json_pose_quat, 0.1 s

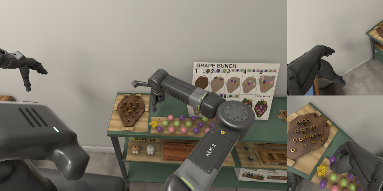R 528 -184 89, -31 -2 -95, 95 6 -31, 14, tips 15 27 124, 16 68 125, 6 44 67, -10 41 59, -21 40 54. L 466 331 290, 0 0 -100, -100 0 0, 96, tips 15 12 123, 21 -106 124, 4 -106 125, -13 -107 122, -28 -104 102. Base. Camera -26 -205 714, 71 10 -70, 11 -99 -2
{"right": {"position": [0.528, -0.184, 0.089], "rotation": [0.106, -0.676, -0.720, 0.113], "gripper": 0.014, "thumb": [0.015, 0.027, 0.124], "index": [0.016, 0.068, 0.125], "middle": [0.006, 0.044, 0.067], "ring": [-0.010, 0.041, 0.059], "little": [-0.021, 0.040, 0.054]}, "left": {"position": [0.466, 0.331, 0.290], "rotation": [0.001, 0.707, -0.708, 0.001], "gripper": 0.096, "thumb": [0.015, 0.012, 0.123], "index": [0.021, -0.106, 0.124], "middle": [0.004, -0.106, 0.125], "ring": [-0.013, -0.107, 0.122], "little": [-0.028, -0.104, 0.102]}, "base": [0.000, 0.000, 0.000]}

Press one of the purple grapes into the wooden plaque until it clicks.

{"right": {"position": [0.552, -0.130, 0.099], "rotation": [0.106, -0.678, -0.719, 0.114], "gripper": 0.000, "thumb": [0.015, 0.032, 0.124], "index": [0.015, 0.063, 0.124], "ring": [-0.010, 0.041, 0.060]}, "left": {"position": [0.466, 0.332, 0.290]}}
